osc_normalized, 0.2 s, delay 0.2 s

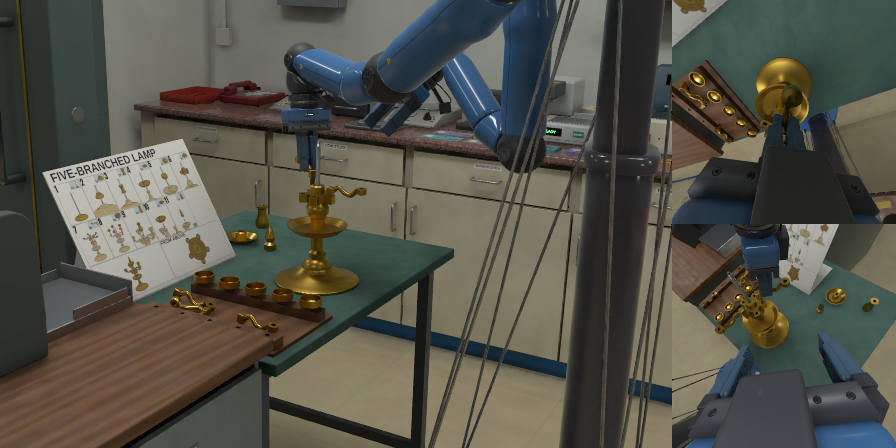R 385 -301 323, 58 39 -71, 56 -83 0, 94. L 511 -178 247, -11 14 -98, -79 -62 0, 9. Base. Camera -34 1625 673, 25 -93 -28, -96 -26 2

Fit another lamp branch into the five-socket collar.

[0.000, 0.000, 0.000, 0.000, 0.000, 0.000, -0.99, 0.002, -0.003, -0.025, 0.003, -0.003, -0.007, 1.00, 0.000, 0.000, 0.000]
